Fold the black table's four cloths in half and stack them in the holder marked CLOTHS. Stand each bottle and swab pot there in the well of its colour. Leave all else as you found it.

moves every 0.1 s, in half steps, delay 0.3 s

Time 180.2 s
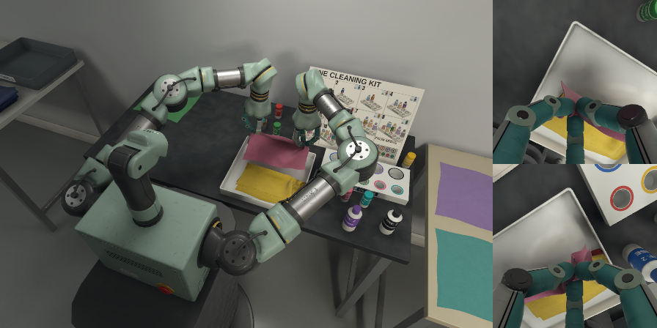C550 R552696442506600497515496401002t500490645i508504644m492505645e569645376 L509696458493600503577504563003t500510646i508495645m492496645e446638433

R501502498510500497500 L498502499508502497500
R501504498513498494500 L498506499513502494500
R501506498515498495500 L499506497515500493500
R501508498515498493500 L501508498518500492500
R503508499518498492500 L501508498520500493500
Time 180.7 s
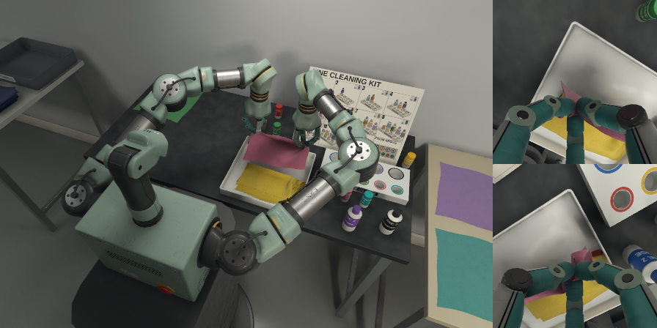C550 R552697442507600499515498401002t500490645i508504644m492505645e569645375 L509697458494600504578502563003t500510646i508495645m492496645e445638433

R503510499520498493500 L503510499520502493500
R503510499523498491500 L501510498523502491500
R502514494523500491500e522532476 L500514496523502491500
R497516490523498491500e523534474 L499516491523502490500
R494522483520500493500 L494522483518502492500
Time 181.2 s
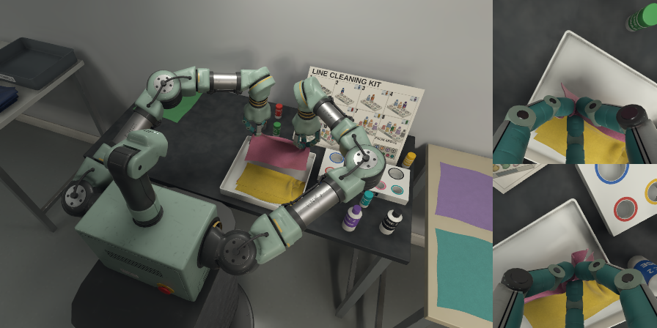C550 R553699442512599510517508402002t500490645i508504644m492504645e573648371 L510699459498599516578492562003t500510646i508495645m492496645e442637435

R490524477517498494500 L490526475515502493500
R487530467513500494500 L485530466511502494500
R483532461510500495500 L483534459510502495500
R480532456507500498500 L482534457
R479530454 L481532454
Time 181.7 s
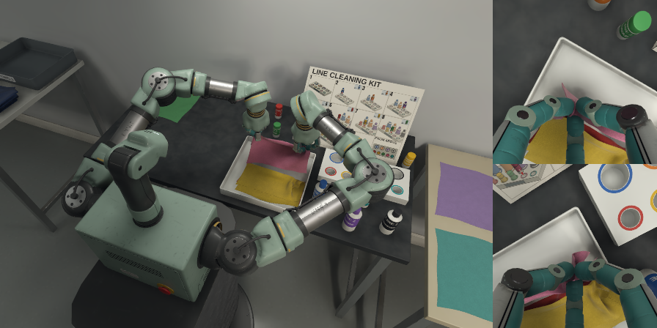C550 R554703441516596524518521404002t500490645i508504644m492504645e578654365 L510702457504596529578479559003t500510646i508495645m492496645e438636437

R480526452 L479528454
R480524452497500501500 L478524451
R478522451 L478520451497498501500
R478520451496500500500 L479520449
R478520451496500500500 L478520451495500502500
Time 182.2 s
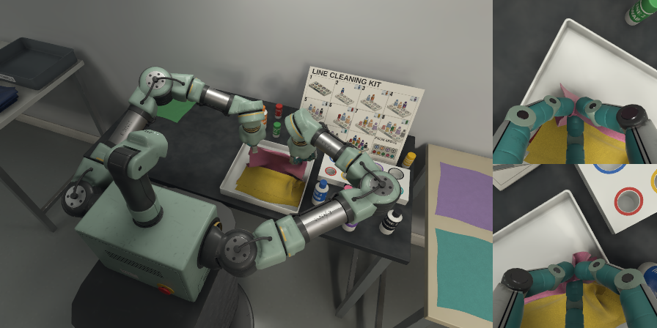C550 R551709433518594529519526405002t500490645i508504644m492504645e581658359 L508709449506594533578475557003t500510646i508495645m492496645e436636438

R480520452495500502500 L480520452495500502500
R481520454495500502500 L481520454495500502500
R482520457493500502500 L482520457493500502500
R483518459493500502500 L482518459493500502500
R485518462493500502500 L483518461493500502500
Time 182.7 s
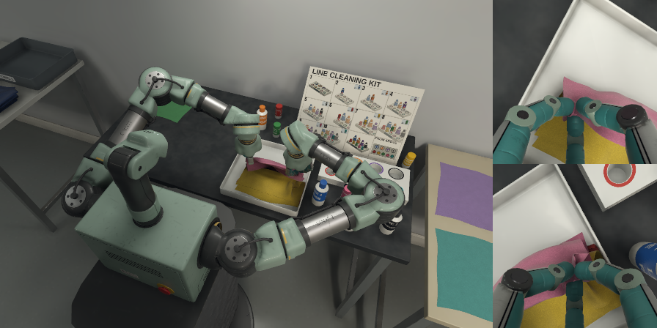C550 R547713425518595527519524405002t500490645i508504644m492504645e583661355 L504713441505595532578476558003t500510646i508495645m492496645e436637439

R483516466495500502500 L483516466495500502500
R484514468495500502500 L484516468495500502500
R485512471495500502500 L485514471495500502500
R488510474495500502500 L488512474495498502500
R490508481 L490506481
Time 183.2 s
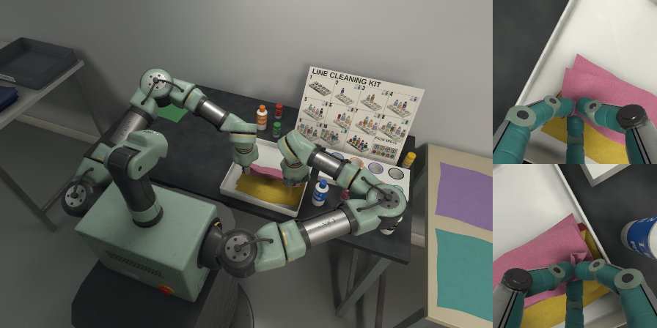C550 R544718416516596523518520404002t500490645i508504644m492504645e584662353 L501718432504596528578480559003t500510646i508495645m492496645e436638439

hold
L496500494
hold
hold
hold
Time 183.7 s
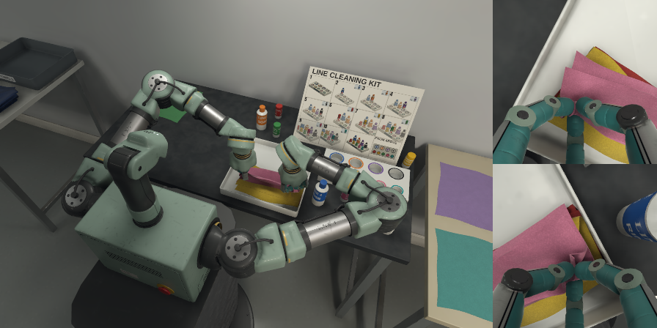C550 R542720411515597520518518403002t500490645i508504644m492504645e585664352 L499720428502597525578482560003t500510646i508495645m492496645e437640440

hold
hold
L498496499
L500496500
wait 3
R496500494498502499500 L495500496498500499500
R495502490497502501500 L493504491497500501500
R493506485496500500500 L491508486495500502500
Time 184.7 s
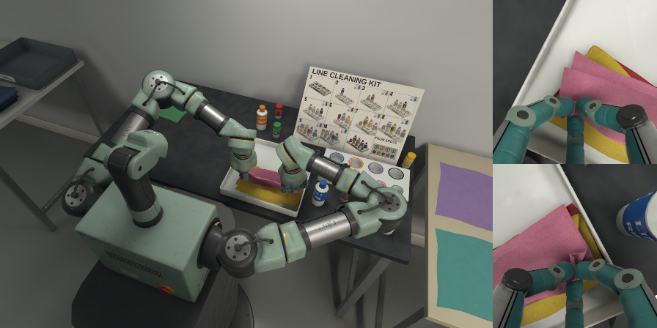C550 R542720411515597520518518403002t500490645i508504644m492504645e585664352 L499720428502597525578483560003t500510646i508495645m492496645e437640439

R490510481495500502500 L490510481495500502500
R489512479493500502500 L491512477493500502500
R490514477492502503500 L490514477493500502500
R490514477490502503500 L490516477490500503500
R490516477490500505500 L488516476490500503500
R489516479490500505500 L490516477490500505500
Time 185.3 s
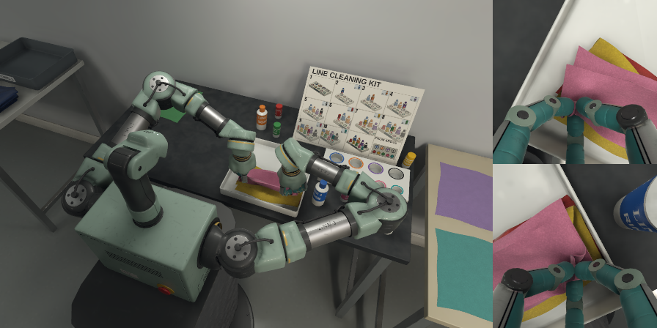C550 R541722409514597518518515403002t500490645i508504644m492504645e585665351 L498722426501597523578485561003t500510646i508495645m492496645e437641440

R489516479490500505500 L491516479490500505500
R490514481490500503500 L492514482490498503500
R493512485492500503500 L492512486492498503500
L494508489
R496502494497500501500 L494502493497500501500
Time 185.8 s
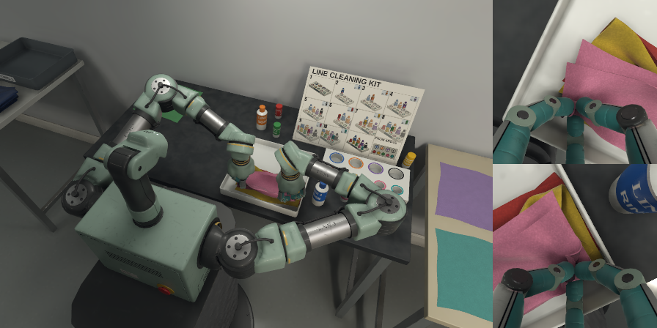C550 R540726404511599511517509402002t500490645i508504644m492504645e585666351 L497726421499599516578491562003t500510646i508495645m492496645e438645441

hold
L496498499
hold
hold
R497498501501500498500 L499498502
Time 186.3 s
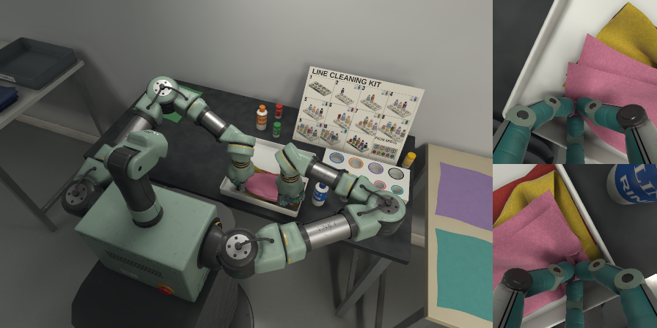C550 R539728402510599508516506402002t500490645i508504644m492504645e585667351 L496728419497599512578494562003t500510646i508495645m492496645e438646442

R497498501503500497500 L500498504503500499500
R499498504505500498500 L502500507505500498500
R500496504508500497500 L503500510508500497500
R500496504508500497500 L502500511508500497500
R500496506510500497500 L502500511510502497500
R500498506510500497500 L502500511510502497500
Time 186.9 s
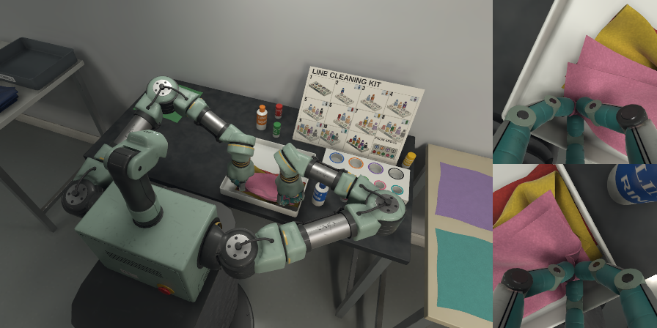C550 R539728403511599508517507402002t500490645i508504644m492504645e585667352 L496728420498599513578494562003t500510646i508495645m492496645e438646442

R500498506510500497500 L502500511510502495500
R500498504508500497500 L502500511
R500498504 L501500509506500496500
R499498502503500497500
hold
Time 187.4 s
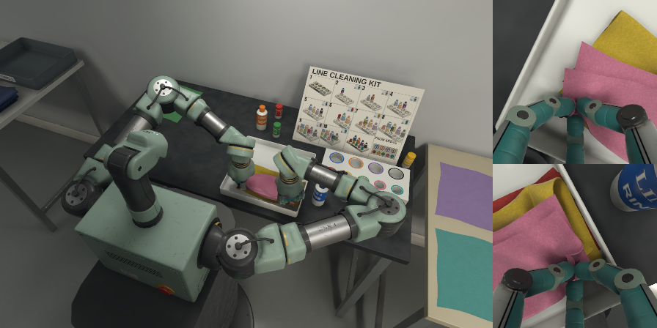C550 R539728404512598514517512402002t500490645i508504644m492504645e585668351 L497728422500598519578488561003t500510646i508495645m492496645e439646441

R498496499
R498496499 L498498499
hold
hold
Rm516491490
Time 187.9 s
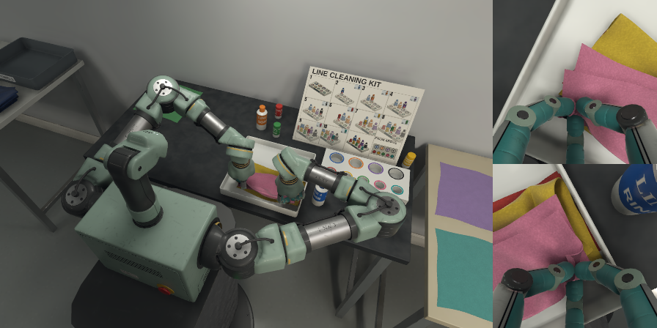C550 R540728405514598517517514402002t500490645i508504644m492504645e585668351 L498728423501598522578486561003t500510646i508495645m492496645e439645441

Rt500506496i491496494m510495493 Lt500493495i490506493m510505493
Rt500495500i503502500m498502499 Lt500504499i502499499m497498499
Rt500488501i511507502m489507501 Lt500512501i511494501m489493502
Rt500487502i512508503m488508502 Lt500513501i513493501m487492502
Rt500490502i511507503 L498498499i511493502
Rt500496501i505503501m495503501 Lt500504500i505497501m495497501
hold
Lt500499500
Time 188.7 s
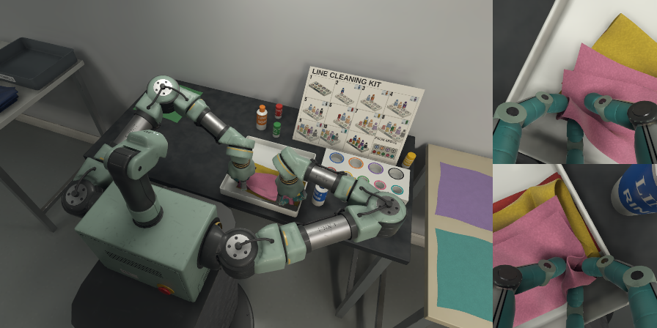C550 R540728405514598517517514402024t500479646i517510646m483510646e585668351 L498728423501598522578486561025t500522646i517490646m483490646e439645441

R498490499497500501500 L498490499497500501500
R498482499495500502500 L498482499495500502500
R499472502494500504500 L497472501
R499466504495500502500 L499468502495500502500
R500462506495500502500 L499464504495500502500
R499460508496500500500 L500460504495498502500
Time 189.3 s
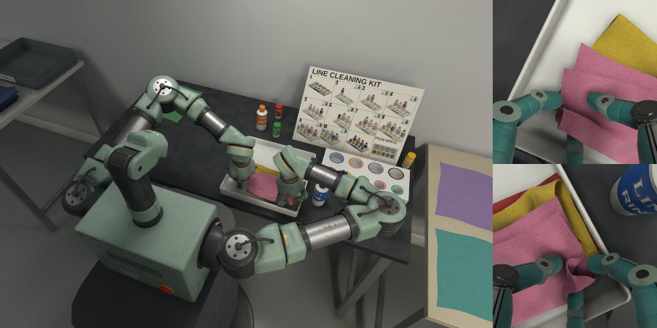C550 R540726405513598515517513402030t500477647i520511647m480512646e585667351 L498727423500598520578487561030t500523646i520488647m480489647e438645441

R501458509495500502500 L500458506495498502500
R502456511 L501456509
R502456516 L501456513
R503458520 L502456518
R503460525501500498500 L501458520
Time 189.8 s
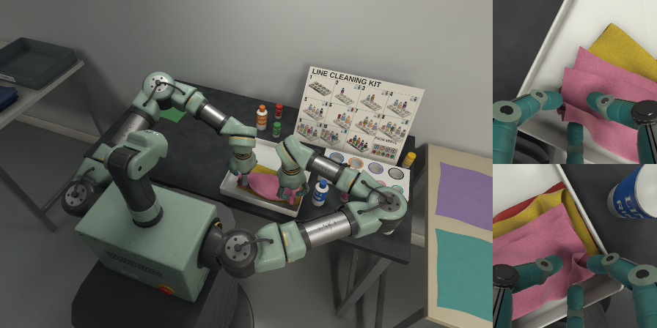C550 R540720406512599512517510402030t500477647i520511647m480512646e584663352 L498720424499599517578490562030t500523646i520488647m480489647e437642440

R504462527 L502460522503500499500
R503464527503500499500 L502462522
R503464525503500499500 L500462522
R504466523 L501464520503500499500
R502468522503500497500 L500466517
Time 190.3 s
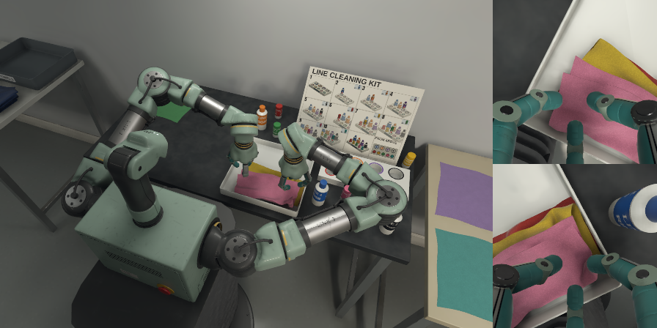C550 R541712411512599512517509402030t500477647i520511647m480512646e583659354 L499713428499599517578491562030t500523646i520488647m480489647e435637439

R503472520 L501470515
R501478515503500499500 L499476513503502499500
R500484511 L499484508
L499490504
hold
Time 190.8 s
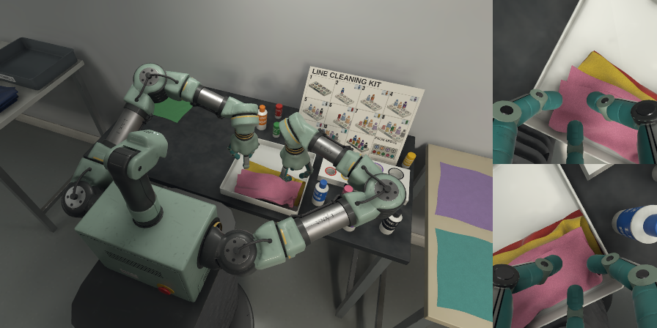C550 R542706416512598513517511402030t500477647i520511647m480512646e582656356 L500707432499598518578489562030t500523646i520488647m480489647e433634438

R498496499
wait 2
L495504492503500499500
L493510485506500496500
L490518475508500495500
L488522470511500494500
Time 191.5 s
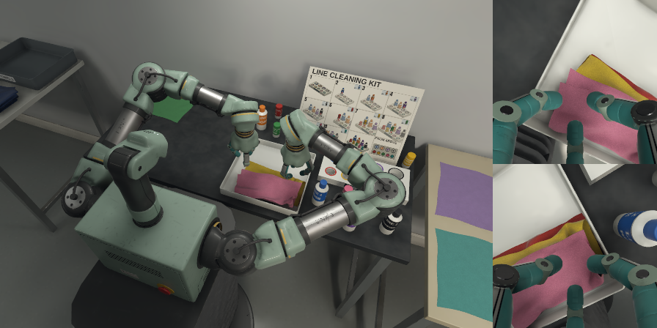C550 R543705417512598514517512402030t500477647i520511647m480512646e581655357 L500705433500598519578489561030t500523646i520488647m480489647e433633438

L488526465513500494500
L487530461515502495500
L486532458517502496500
L484534458517502494500
L484534458515500493500
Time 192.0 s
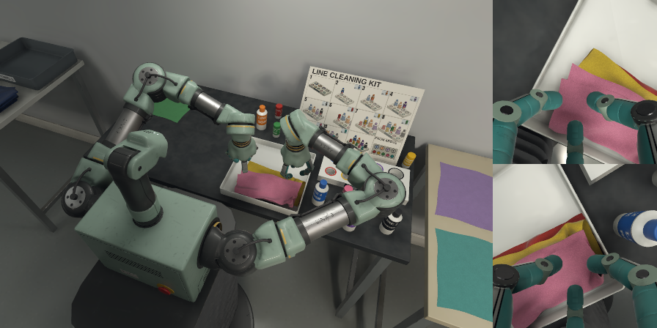C550 R543705417512598514517512402030t500477647i520511647m480512646e581655356 L498709429503597525578482560030t500523646i520488647m480489647e433633438

L485534460515500493500
L487534467513500494500
L489536472510502495500
L491534479508502497500
L493530485505502498500
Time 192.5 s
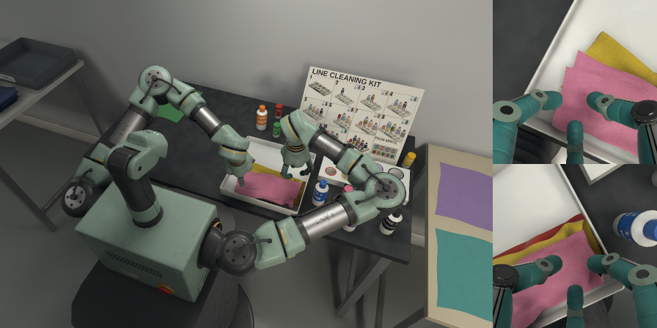C550 R543705417512598514517512402030t500477647i520511647m480512646e581655356 L496716421507593536577473557030t500523646i520488647m480489647e438633436

L495524492
L495520496503500499500
L496516499
L498514499
L501510503
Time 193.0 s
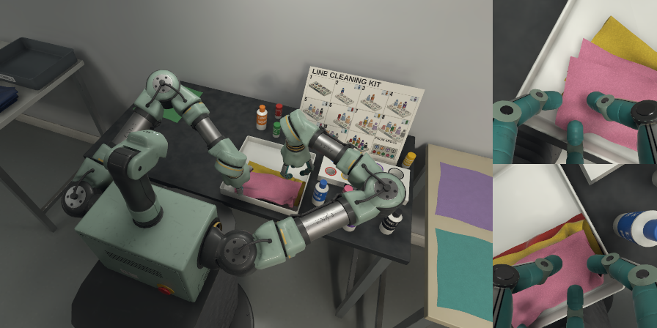C550 R543705417512598514517512402030t500477647i520511647m480512646e581655357 L495722418509591540577469555030t500523646i520488647m480489647e442636434

L502510507
L501510513
L502508516m497497501
L503504514
L502500511m497496501
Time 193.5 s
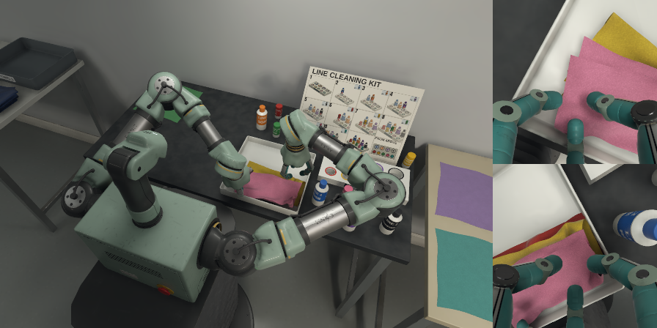C550 R543705417512598514517512402030t500477647i520511647m480512646e581655357 L496725418509591540577468555028t500523646i520488647m482491646e443638435

L502498511
L503498514
L502498516m500501500
L503498514
L503496510
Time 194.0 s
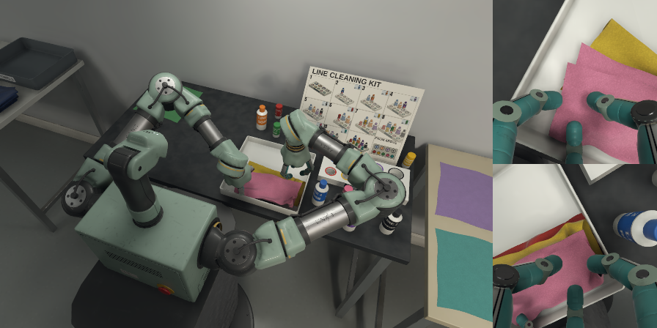C550 R543705417512598514517512402030t500477647i520511647m480512646e581655357 L496726421509591540577468555031t500523646i520488647m479487647e443639435

L500496504m501501500
hold
hold
hold
L499498502
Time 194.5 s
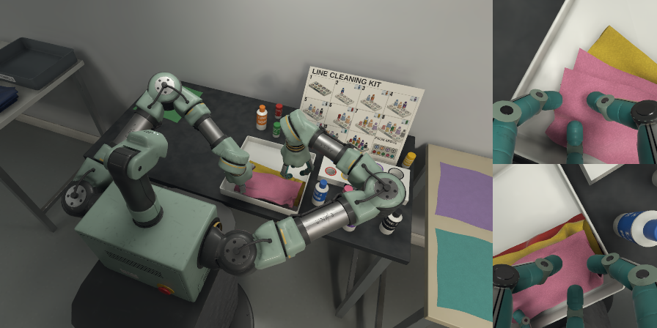C550 R543705417512598514517512402030t500477647i520511647m480512646e581655357 L497726424509591540577468555030t500523646i520488647m480488647e442639436

L500498506
L501498509
L500498511
L500498511
L500498511
L500498511m499499500
L501498509
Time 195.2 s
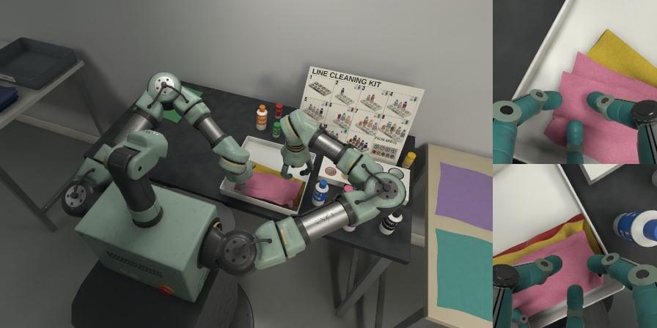C550 R543705417512598514517512402030t500477647i520511647m480512646e581655357 L498726425509591540577468555030t500523646i520488647m481489646e441639436

L501498509
L501498509
hold
hold
L497496501
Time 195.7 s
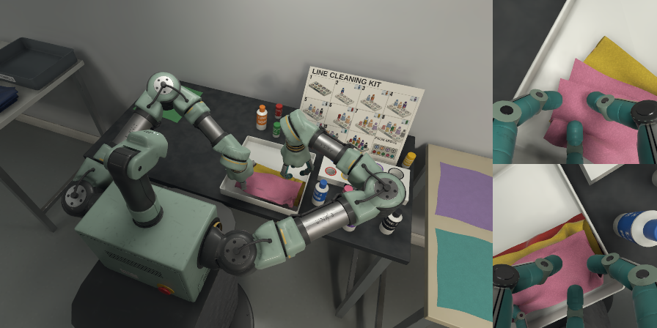C550 R543705417512598514517512402030t500477647i520511647m480512646e581655357 L498726427509591540577468555030t500523646i520488647m480488646e441639437

hold
hold
hold
R486496514503500499500 L497476501
R476494529505500498500 L495456507
R463492546508500497500 L488440521
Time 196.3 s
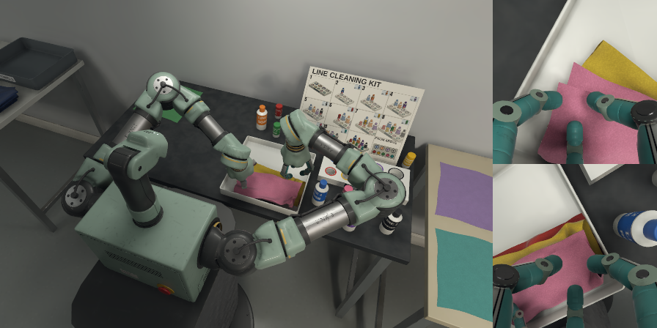C550 R543705417512598514517512402030t500477647i520511647m480512646e581655357 L499726428509591540577468555031t500523646i520488647m480488647e440640437

R457492556508500497500 L478438536
R449490566510498495500 L467442552
R444490573510498495500 L460446566
R440490578513498494500 L450454581503500499500
R439490582513498494500 L440460595
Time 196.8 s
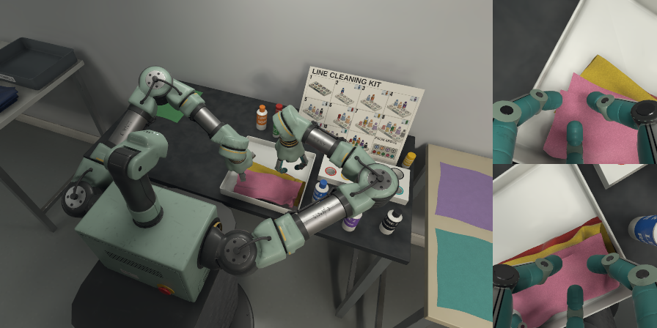C550 R538705424514598517517515403030t500477647i520511647m480512646e579654363 L497718432509591540577468555031t500523646i520488647m480488647e436635437

R436490585515500495500 L435466603
R435490586515500495500 L433468609
R434490588515500495500 L433470609503500499500
R435490586515498495500 L433470609
R438490583513498494500 L434470605
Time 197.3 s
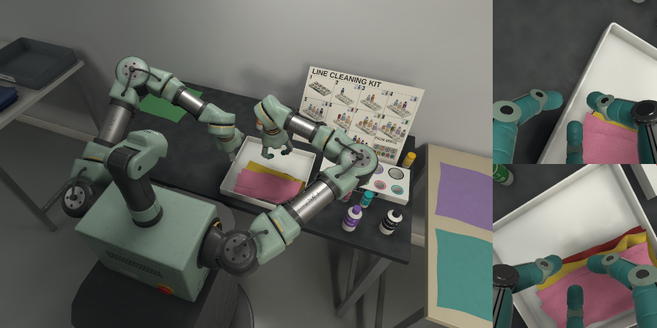C550 R527703440517595525518522404030t500477647i520511647m480512646e570652377 L487710449509591541577467555031t500523646i520488647m480488647e420631442

R440490580512498496500 L436470600503500499500
R444490575512498496500 L441472593
R448492568512500496500 L446474586
R454492559510500495500 L452478576
R462494550510500497500 L459480563502500501500
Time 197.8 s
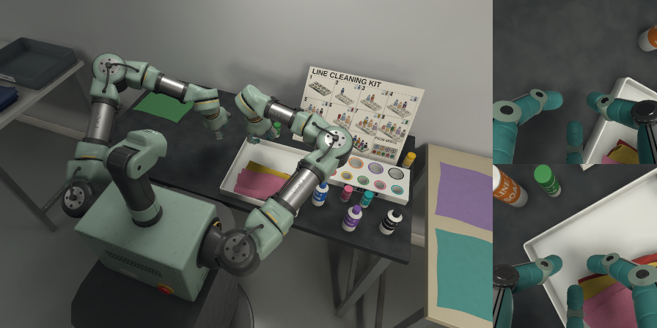C550 R515702457520592533520529406030t500477647i520511647m480512646e558651391 L475704470510590542577466554031t500523646i520488647m480488647e403631446

R474494533 L473486543
L485490522
L495494507
hold
hold
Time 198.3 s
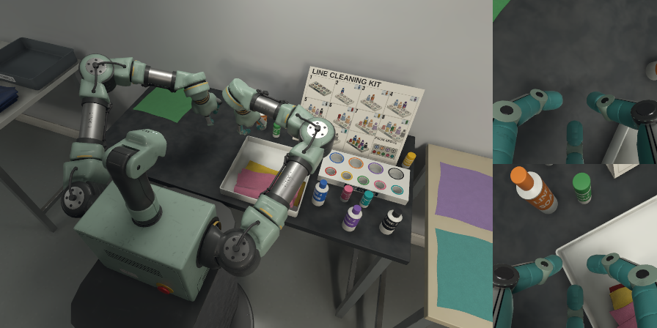C550 R507701468522590538521534408030t500477647i520511647m480512646e549650399 L466701483510590542577466554031t500523646i520488647m480488647e393632447

hold
hold
hold
L501498496
R501498496
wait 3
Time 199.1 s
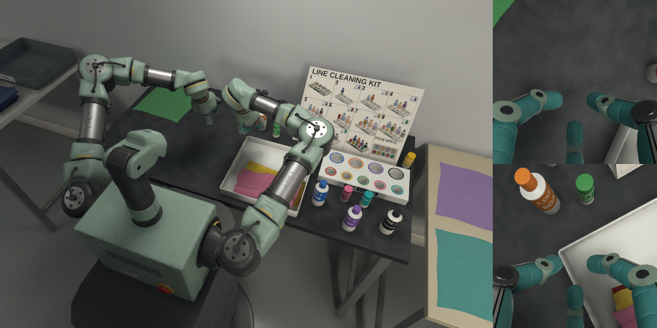C550 R507701468521590539521534408030t500477647i520511647m480512646e548651400 L466701484510590543577466554031t500523646i520488647m480488647e392632447

hold
B500502500
B500509500
B500519500
L494498500501500498500 B500530500
B500540500
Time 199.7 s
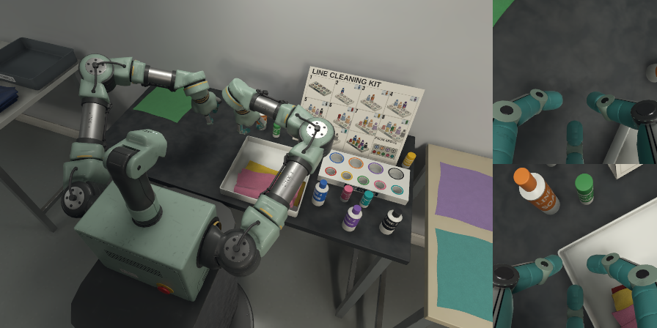C550 R507701468521590539521535408030t500477647i520511647m480512646e548651400 L466701484510590543577466554031t500523646i520488647m480488647e392632447

B501549500
B501557500
B501563500
B500568500
L499496497 B501571500
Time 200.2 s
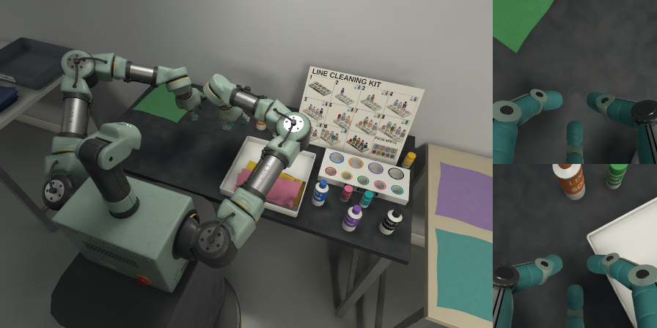C550 R489701475521590539521535408030t500477647i520511647m480512646e533651406 L448701490510590543577466554031t500523646i520488647m480488647e377632452

B501573500
B501573500
B500571500
B500568500
B501563500
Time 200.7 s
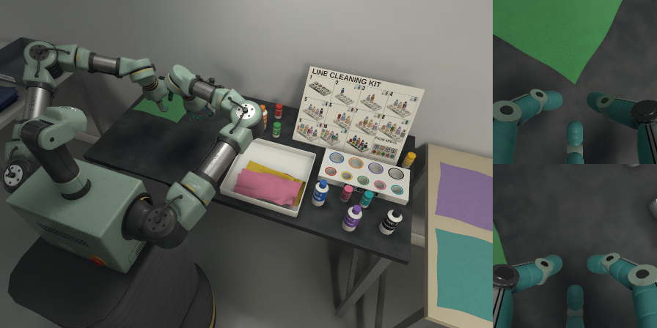C550 R457701487521590539521535408030t500477647i520511647m480512646e501651418 L416701503510590543577465554031t500523646i520488647m480488647e346632465

B501557500
B501549500
B500541500
B500531500
B500521500
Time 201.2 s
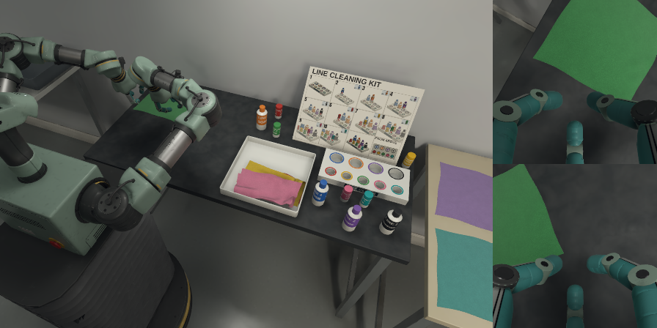C550 R426701499522590539521534408030t500477647i520511647m480512646e470651430 L386701515510590543577465554031t500523646i520488647m480488647e315632477

B500510500
hold
hold
hold
hold
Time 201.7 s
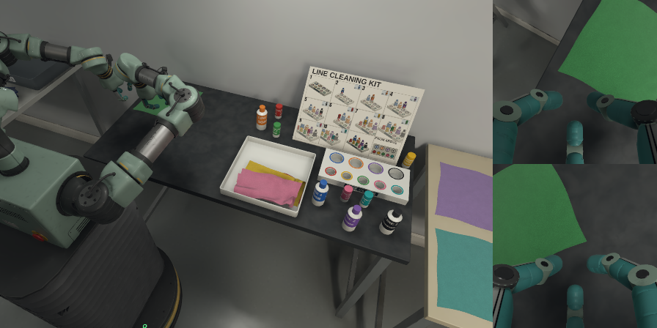C550 R415701503522590539521534408030t500477647i520511647m480512646e457651434 L375701519510590543577465554031t500523646i520488647m480488647e302632482

hold
hold
hold
hold
R502506505 L502506505
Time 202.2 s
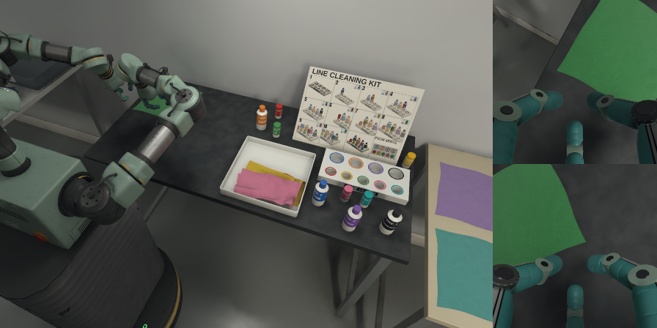C550 R416701503521590539521534408030t500477647i520511647m480512646e457651435 L375701519510590543577465554031t500523646i520488647m480488647e301632482

R504514512 L503514514
R507524522 L508524524
R509530527 L509530531
R511536532 L512536535
R512540537503498499500 L514538537503500499500
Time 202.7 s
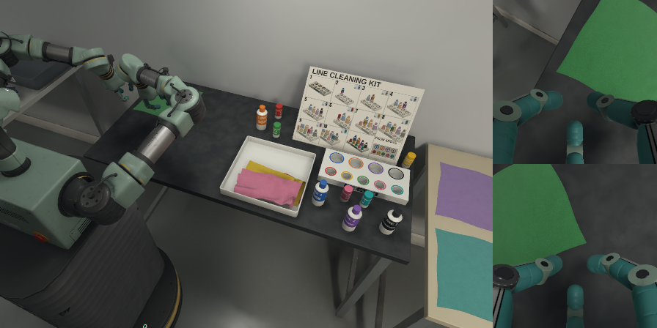C550 R416701504521590539521534408030t500477647i520511647m480512646e457651435 L375701519510590543577465554031t500523646i520488647m480488647e302632482

R513542539 L513542539
R512544541 L513544544503498499500
R514546542 L513546545
R513548544 L514546546
R515548544 L514546546502500501500
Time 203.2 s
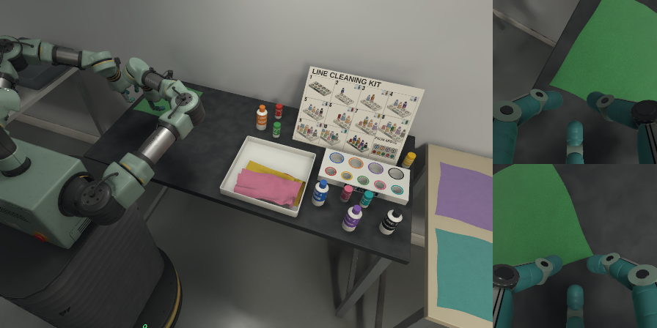C550 R419710511521589539521535409030t500477647i520511647m480512646e455657437 L378710527510589543577465554031t500523646i520488647m480488647e305638485

R514548542503498499500 L514546546
R513546539 L513546544
R512546535 L513546539503500499500
R510544530 L510546530
R507544522 L508544524
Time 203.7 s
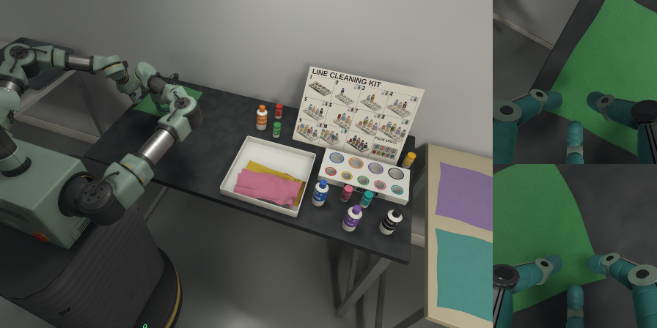C550 R421719520522589540522535409030t500477647i520511647m480512646e452664441 L381719537510589544577465554031t500523646i520488647m480488647e310646488

R505540515 L505540515
R505536510 L505536510
R502524505 L502524505
hold
hold
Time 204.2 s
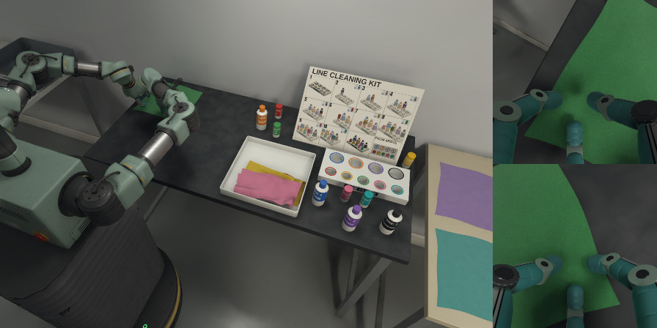C550 R423728526522589540523536409030t500477647i520511647m480512646e450671443 L383728543510589544576464554031t500523646i520488647m480488647e314654489

R501500498
Rm499500501
hold
Lm500500501
R498500493498500499500m499500502 L498500493
R498500489497500501500 L496500488497498501500
R495500481496500500500m498500502 L493500480497498503500
R494500476495500502500 L492498476495498502500
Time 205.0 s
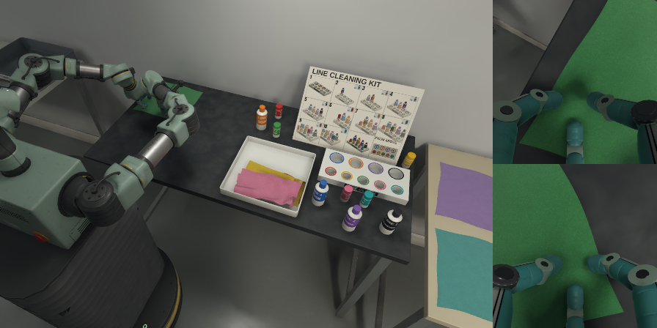C550 R423731526521589540523536409030t500477647i520511647m481511646e449673443 L383731543510589545576464554030t500523646i520488647m480489646e315657490

R492498471495500502500m497503502 L491498469495500502500
R491498469495502502500m496505502 L489498466495500502500m498497501
R489498466493502502500 L488498463492500503500m498496501
R488500463493500502500m495506501 L488498463492500503500m497496501
R488500463492500503500m495506501 L488498463492500503500
